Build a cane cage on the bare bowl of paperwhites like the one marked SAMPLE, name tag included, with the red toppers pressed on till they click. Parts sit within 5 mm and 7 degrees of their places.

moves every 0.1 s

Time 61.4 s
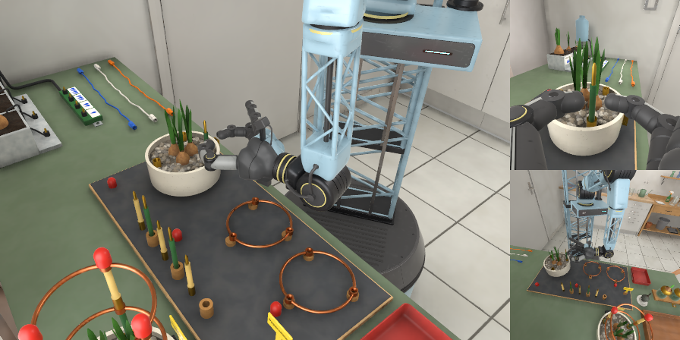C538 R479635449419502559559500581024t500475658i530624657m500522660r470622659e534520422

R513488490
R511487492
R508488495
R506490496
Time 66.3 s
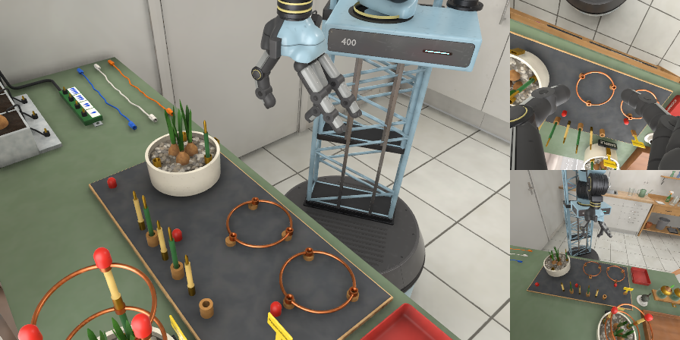C538 R518608438500600500581500442089t500444678i530624657m500557679r470622659e550449503

Rt500458502
Rt500472496m500525497
Rm500512498
hold
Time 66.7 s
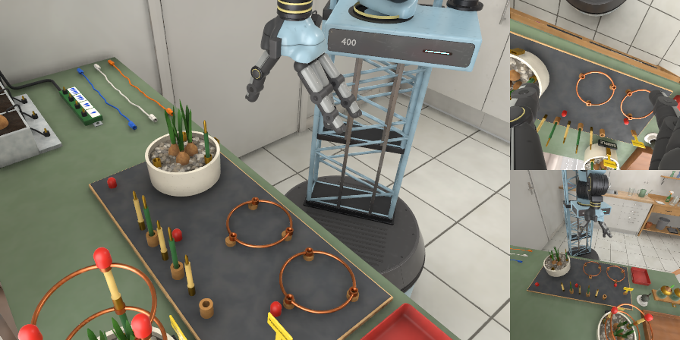C538 R518608438500600500581500442152t500409676i530624657m500590678r470622659e550449503

R499500499t500500499m500498500r500502498
R494502494500499500500t500504500m500492500
R487504487500498500500t500508500m500489500
R479506480499496499500t500510500m500490500r500503497
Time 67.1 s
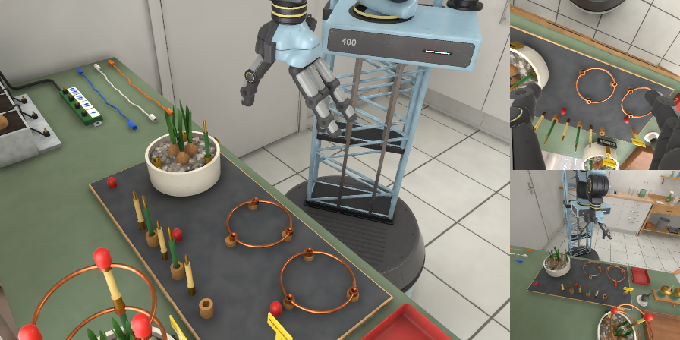C538 R515609434500600500583500444143t500414676i530624657m500581678r470621660e547450501

R474508475499495499500t500511500m500490500
R469509471499494500500t500509500m500490500
R466510466499492500500t500507500m500489500
R463511464499491499500t500506499m500489499
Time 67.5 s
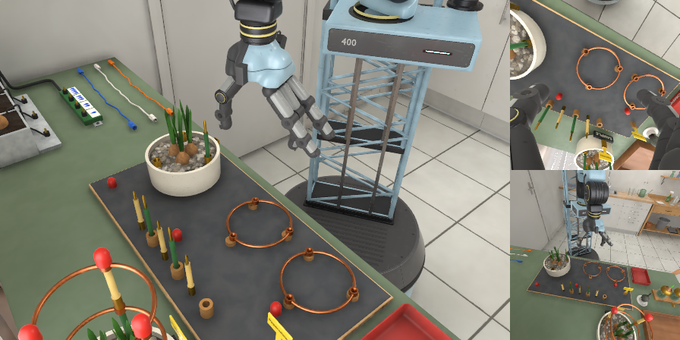C538 R502613421502600499588498453121t500424677i530624657m500569678r470621660e535457493

R461512463499490499500t500506499m500489499
R461512462499490500500t500507500m500489500
R462511462499490500500t500508500m500489501
R463511463499490500500t500509500m500488501
